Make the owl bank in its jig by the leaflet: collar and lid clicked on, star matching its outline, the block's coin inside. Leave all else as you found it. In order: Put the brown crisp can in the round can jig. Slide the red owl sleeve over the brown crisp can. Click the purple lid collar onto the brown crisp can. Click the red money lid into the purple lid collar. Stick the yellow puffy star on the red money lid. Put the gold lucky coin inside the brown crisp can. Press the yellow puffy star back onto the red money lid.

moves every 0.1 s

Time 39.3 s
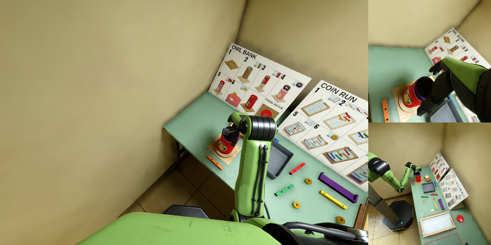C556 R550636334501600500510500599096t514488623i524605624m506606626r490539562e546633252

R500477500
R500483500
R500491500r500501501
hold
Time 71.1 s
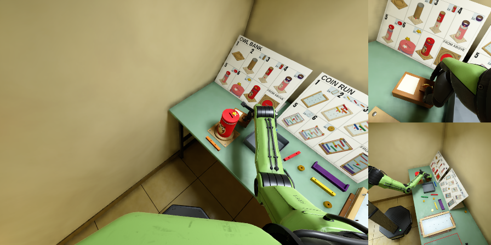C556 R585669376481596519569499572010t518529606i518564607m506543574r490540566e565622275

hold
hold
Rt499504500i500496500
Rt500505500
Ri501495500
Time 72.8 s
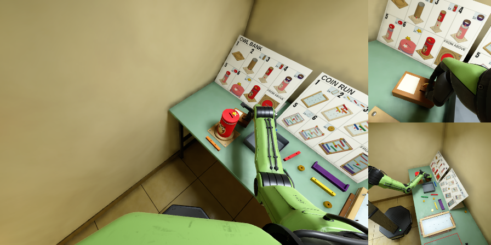C556 R585669376481596519569499572000t517538606i519551607m507544571r490540563e565622275

Rm500500497r500500497
Rm500500497r500500497
Rm500500497r500500497
Rm500500497r500501497
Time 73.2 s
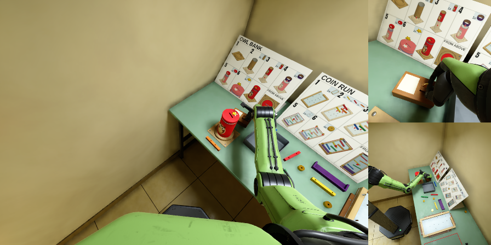C556 R585669376481596519569499572000t518538606i519551608m507544568r490540560e565622275

R499499500
R499493500m500500497r500501498
R500485499500501500500
R504476495500503500500
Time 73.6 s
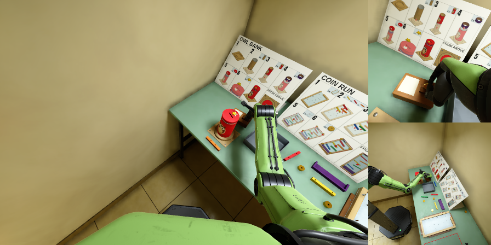C556 R585666376481596519570499572000t518538606i519551608m507544564r490541557e566622275

R510472490500505500500m500501499r500501499
R521474480500508499500
R530480471500511499500
R535483467500513498500
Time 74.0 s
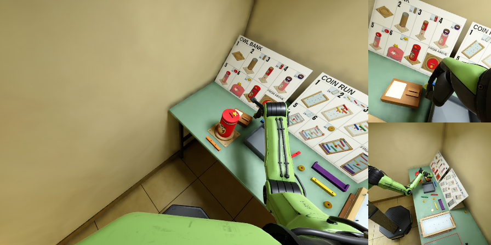C556 R591656370484596521576498565000t518538606i519551608m507545563r490542556e573622269

R536484466500514498500
R535484466500514498500
R535484466500515497500
R535484466499516497500
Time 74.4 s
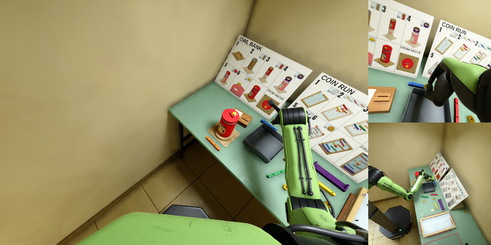C556 R609648353493597525589495544000t518538606i519551608m507545563r490542556e585621258

R535484467499517497500
R534485469499517497500
R531486471499518498500
R528487473499518498500
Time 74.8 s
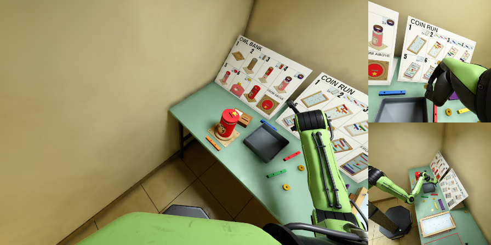C556 R624642340503597525598492520000t518538606i519551608m507545563r490542556e595615250

R527487475499518498500
R525488476498518498500
R523489478498518499500
R521490480499518499500
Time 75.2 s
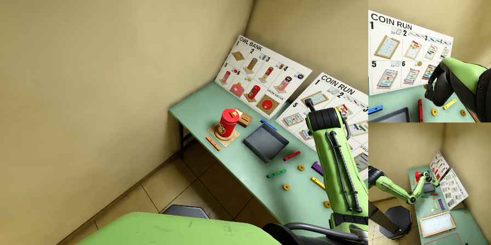C556 R635637330512597521599490493000t518538606i519551608m507545563r490542556e602610248

R520491482499518499500
R519491482499518500500
R518491483500518500500
R514493487500515500500
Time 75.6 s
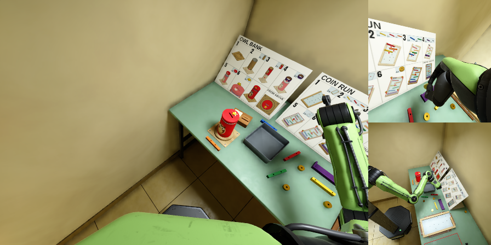C556 R643633322517597517594489467000t518538606i519551608m507545563r490542556e605606250

R510495490500511500500
R508496492500508500500
R506497494500506500500
R503498497500503500500
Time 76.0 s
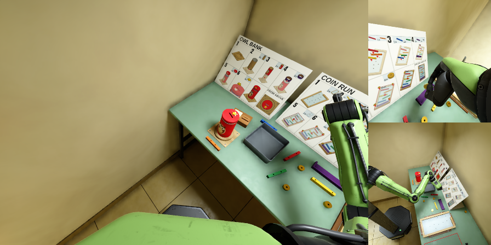C556 R647631319520597514588489454000t518538606i519551608m507545563r490542556e606605252

hold
hold
hold
B499500502
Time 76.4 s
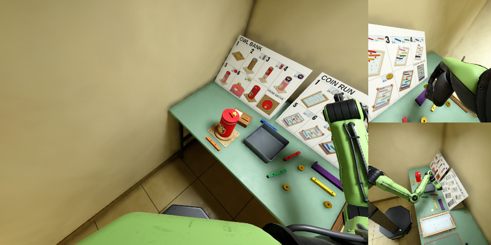C556 R647631319520597514588489453000t518538606i519551608m507545563r490542556e606604252

B496500511
B492500522
B488500532
R498499499 B484500540
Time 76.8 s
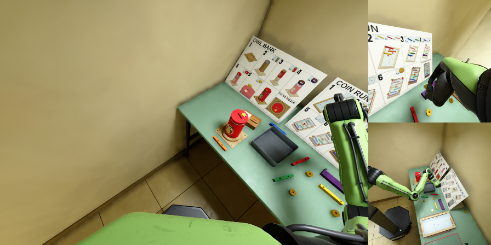C556 R647631318520597514588489454000t518538606i519551608m507545563r490542556e606604251

B481499549
R499499500 B478499556
B476499562
B475499566
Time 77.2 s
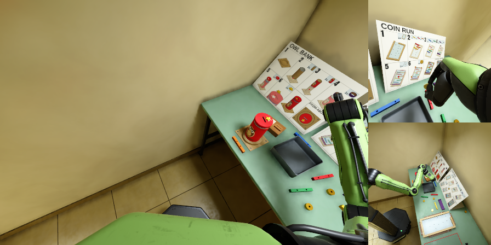C556 R647631319520597514588489454000t518538606i519551608m507545563r490542556e607604250

B474499568
B473499570
B474499570
B475499568
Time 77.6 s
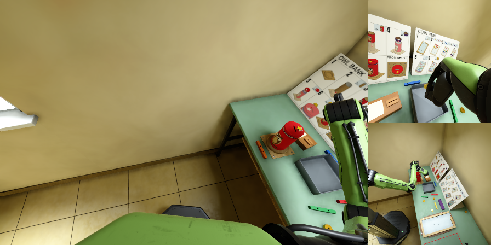C555 R647631319520597514588489454000t518538606i519551608m507545563r490542556e607604250

B477499564
B479499558
B482500551
B485500542
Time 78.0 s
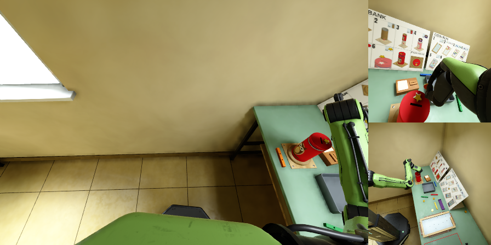C556 R647631319520597514588489454000t518538606i519551608m507545563r490542556e607604251

B489500533
B493500523
R501501500 B497500512
hold
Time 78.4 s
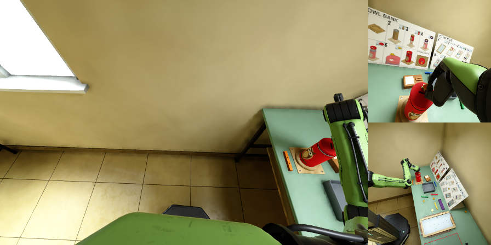C556 R647631319520597514588489454000t518538606i519551608m507545563r490542556e607604252

hold
hold
hold
hold
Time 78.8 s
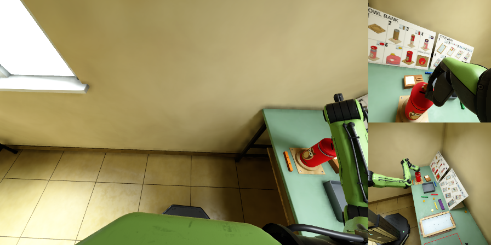C556 R647631318520597514588489454000t518538606i519551608m507545563r490542556e606604252

hold
hold
Rt501505498i501494496r500501500
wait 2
R500507500500499500500
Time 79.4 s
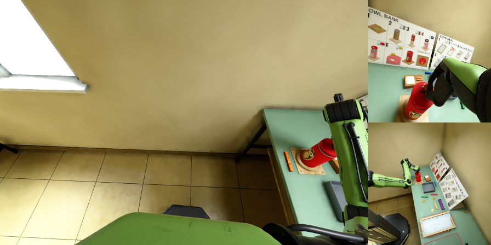C556 R647631318520597514588489454000t518537606i519551608m507545563r490543556e606604252

R501515500500497500500
R500514499
R500508499502499499500
R500504500503500499500
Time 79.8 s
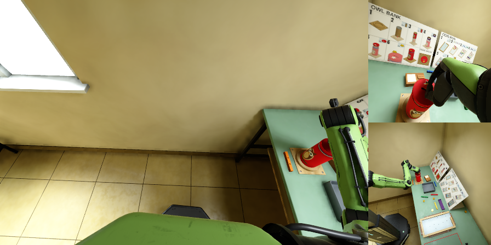C556 R647636318520597516589489456000t518537606i519551608m507545563r490543556e606606249

R500503500
R499504500501500500500
R499504500
R500502500
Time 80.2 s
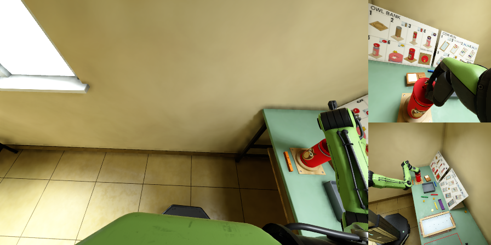C556 R647638318520596517589489456000t518537606i519551608m507545563r490543556e605606248

hold
hold
R500501500500499500500
R500502500
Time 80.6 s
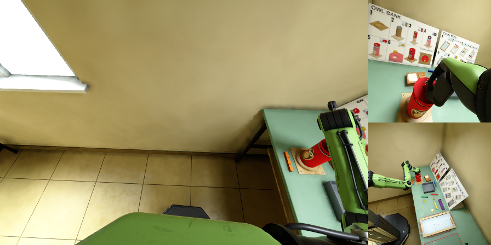C556 R648639318520596517589489456000t518537606i519551608m507545563r490543556e605606248

R500502500500499500500
R499502500
hold
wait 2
R500499500t501503499i501497498
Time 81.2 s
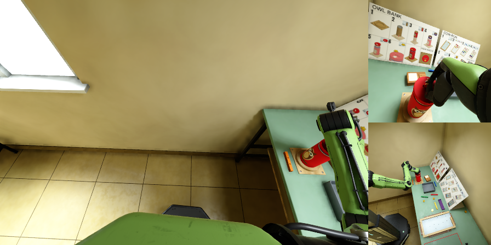C556 R647639318520596517590489457000t518537606i519551608m507545563r490543556e605607248

Rt500500499i500499500
R500498501t500498500i500501500
Rt500497500i499503500
R500498500t500496500i499504500
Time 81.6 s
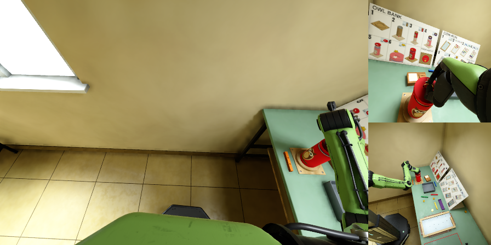C556 R647639319520596517590489457000t518535606i519553608m507545563r490543556e605607248

R500497499500501500500t500493500i499511500m500500502r500499502
R500492500500503500500t499487501i498518500m500499505r500498506
R499487500500503500500t497482505i497523501m500500506r500497507
R499480500499500498500t496482512i497522508m499500506r500498506
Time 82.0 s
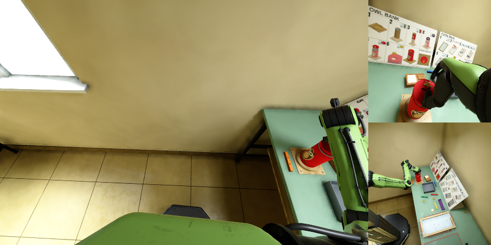C556 R647635318521596517588489454026t516519610i516574609m507544569r490540562e606606249

R499475499499497497500t498488507i498514508m499500506r500499504
R497474498498492495500t498494503r500500503
R495477496497487493500t499498500
R492481494497486492500t500499500m500500501
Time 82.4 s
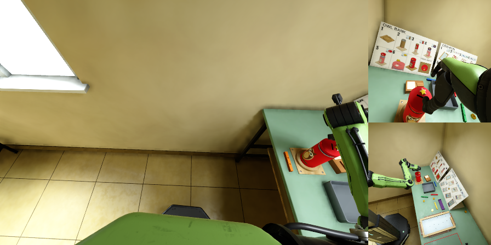C556 R646624317527595517592479467040t513510616i515585616m506544574r490540566e610602246

R491484493497486491500t501499500
R489487492497486491500
R488489491498486491500t501500500
R486489490499486491500
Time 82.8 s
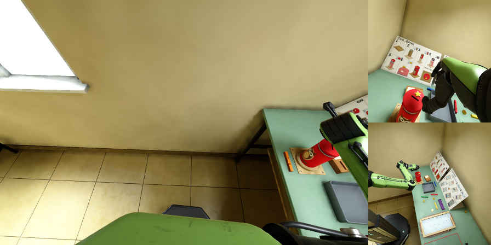C556 R642618313537591520593465488040t515509615i515585616m506544574r490540566e615595236

R485489489499487491500
R484489489499489492500
R485490490499492494500
R486491491500496496500
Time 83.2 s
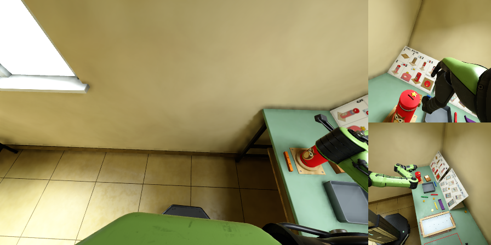C555 R636613309543587525589455502040t515510615i515585616m506544574r490540566e622582228

R489492493
R494496496
R498499499
hold
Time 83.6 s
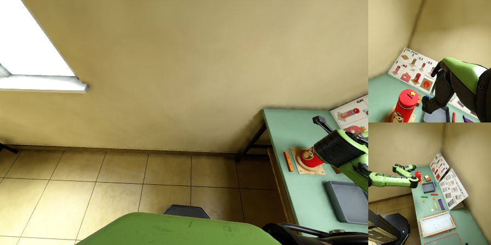C556 R633612307544586526589454502040t515510615i515585616m506544574r490540566e623579228

hold
hold
hold
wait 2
B499500496
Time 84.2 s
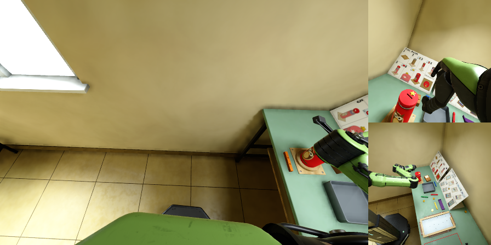C556 R633612307544586526589454502040t515510615i515585616m506544574r490540566e622580228

B495500484
R500499499 B489500467
R501499496500500499500 B483501451
B480501439
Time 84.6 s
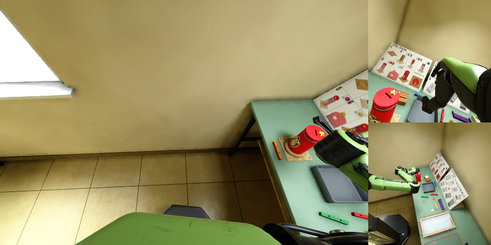C556 R634612307545586525588453502040t515510616i515585616m506544574r490540566e623579231

B478501433
B477501433
B479501436
B482501444
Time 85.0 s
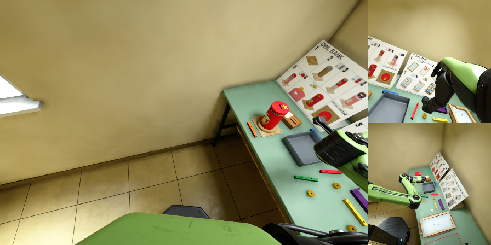C555 R634612307544586526589454502040t515510616i515585616m506544574r490540566e623579232

B486501457
B491500474
R499500502
R499500503
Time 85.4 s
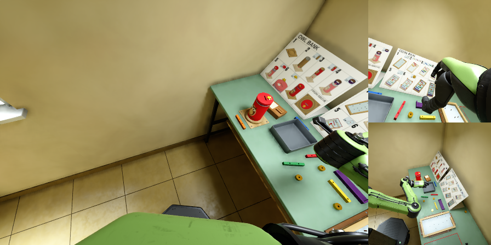C555 R634612307544586526589454502040t515510616i515585616m506544574r490540566e623579228

R499500503
hold
hold
R500500499500500500500
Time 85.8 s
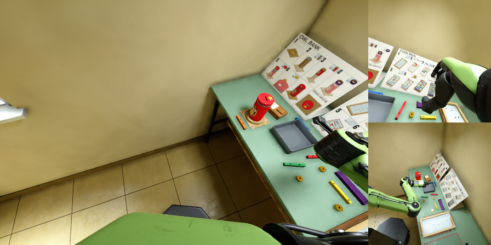C555 R634612307544586526589454502040t515510616i515585616m506544574r490540566e623579228

hold
hold
hold
hold
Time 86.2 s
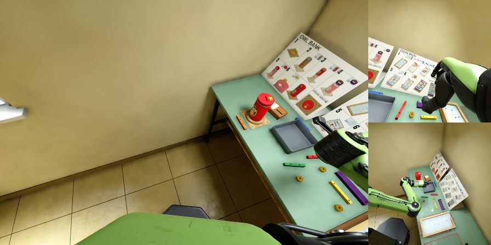C556 R634612307544586525589454502040t515510616i515585616m506544574r490540566e623579228

R498501505500496500500t501504494i501494491
R496502511500491500500t502512491i502488491
R494503518499487501500i502489493
R492505524498485502500t501509496i501490499
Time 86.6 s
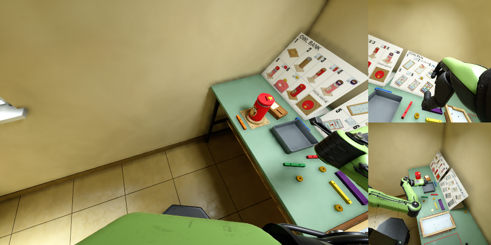C556 R632613313540587530588454515023t517520607i517572608m506544574r490540566e623577228

R489507532497484504500t500503499i500495500
R487508541496484505500i500495500
R485509548494487506500
R484509552492490507500t500503500i500498500
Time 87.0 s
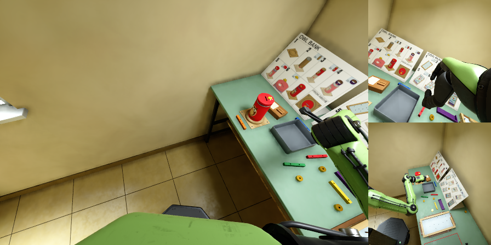C555 R625617331526592530586464537018t517523607i517567608m506544574r490540566e613598235

R482509554490491508500t501504500
R482509554489490509500t500502500
R483510553488489508500t500501499i500497499m500500499r500500499
R483510552488488508500t500502500i500499500m500500501r500500501
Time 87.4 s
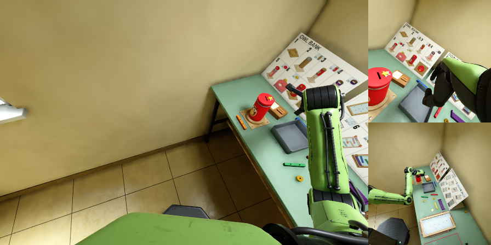C556 R618622353510598516582483554014t517526606i517566608m506544573r490540565e594612262

R483510552489486507500t500502499i500498499m501500500r499500500
R483510551490485505500t501501500i500501500m500500501r500500501
R484510545493486503500
R486509537495487502500
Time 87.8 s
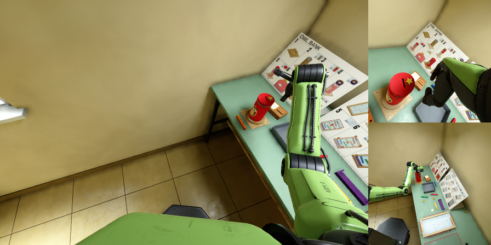C556 R611625371502600504572496570013t518527606i517566607m506544574r490540566e582607284

R489508527497490501500
R492507520499493500500
R495507515500495500500
R496506510500497500500
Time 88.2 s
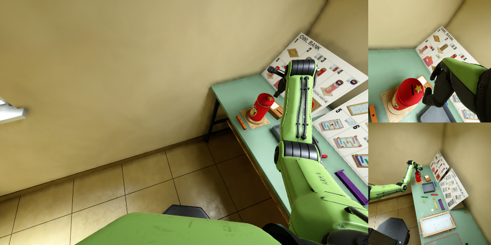C556 R607629381501600501562499578013t518527606i517566608m506544574r490540566e577603292

R498503505
R499501502
hold
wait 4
R499501500500500500500
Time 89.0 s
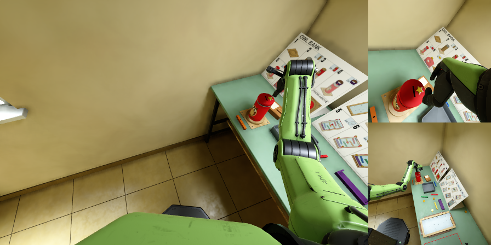C556 R607630382501600501562499579013t518527606i517566608m506544574r490540566e577603293

hold
hold
hold
R497505502500498500500
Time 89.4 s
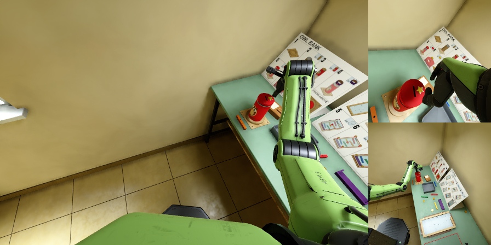C556 R607630383500600501561499579013t518527606i517566608m506544574r490540566e577603293

R494511503500497500500
R493516504500497500500
R494518504500497500500
R496516502
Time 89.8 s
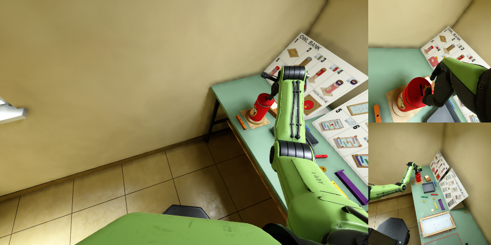C556 R604637384500600501558499582013t518527606i517566608m506544574r490540566e575604293

R498513501500499500500
R499509500
R500507500
R500506500
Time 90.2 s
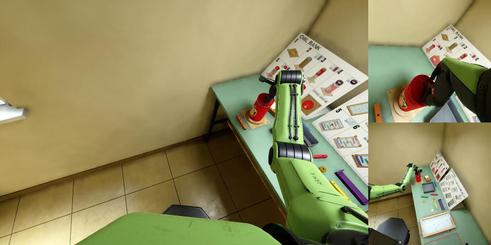C556 R604641384500600501557499582013t518527606i517566608m506544574r490540566e574605292

R500504500500499500500
hold
hold
Rt500504500i500496500
Rt500505500
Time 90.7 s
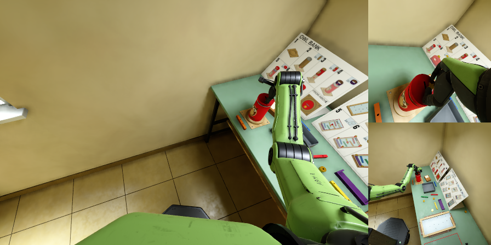C556 R604642384501600501557499582012t518528606i517566607m506544574r490540566e574605292

R500501500i501495500
Ri501495500
R500500500500500500500t500502500
Ri500495500
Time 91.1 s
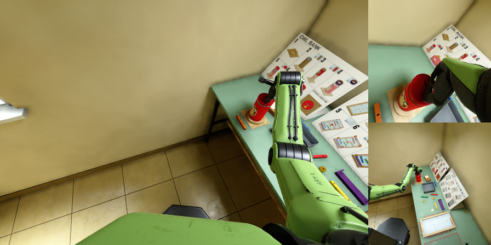C555 R604642384501600501557499582005t518532606i518560608m506544574r490540566e574605292

Rt500503500i500495500
R500501500t500498500i500495500
Rt500501499i500499499r500500499
Rt500504498i500498498m500500497r500500497
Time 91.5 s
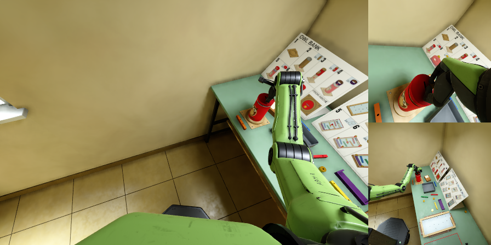C555 R604642384501600501557499582003t518532606i518557608m506544574r490540566e574605292

hold
Rt500504499i500497499m500500497r500500497
Ri501496499m500500497r500500497
Rm500500497r500500497
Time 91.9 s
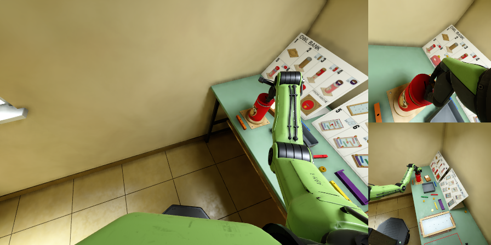C555 R604642384501600501557499582002t517534606i519557608m506544570r490540562e574605292

Ri501496498m500500497r500500497
hold
R500499500t500504498m500500497r500501498
R500498500
R500497501t501506497i501494497m500500497r500501498
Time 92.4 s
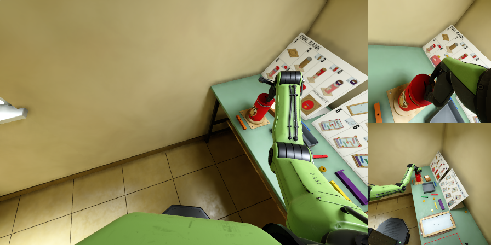C556 R604641384501600501557499582002t517534606i519557608m506544566r490541559e574605292

R500496501
hold
Rm500501498r500501499
hold
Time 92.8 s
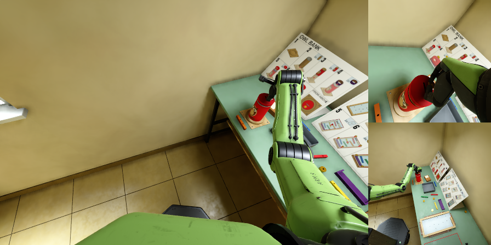C556 R604640384501600501557499582002t518534606i519557608m506544564r490542557e574605292

hold
R502500498500501500500
R504500497500502500500
R503502498
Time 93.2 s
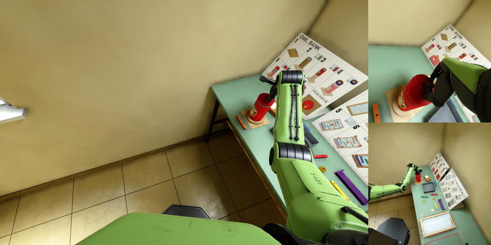C556 R605640384501600501558499581002t518534606i519557608m506545563r490542557e575605292

R501503499
R499503500
R499503500
R500503500
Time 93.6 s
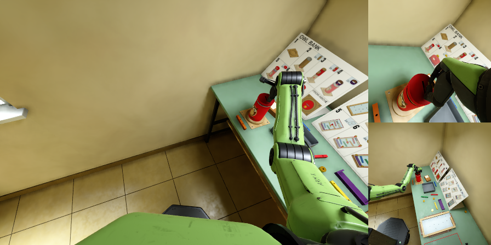C556 R605641384501600501558499581002t518534606i519557608m506545563r490542557e575605292

R500504500500500500500
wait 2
R500503500t501504498i501495498r500501499
Rt500501499i500498499r500500499
R500502500t500499500i500501500r500499500
R500501500t500497500i500502500r500499501
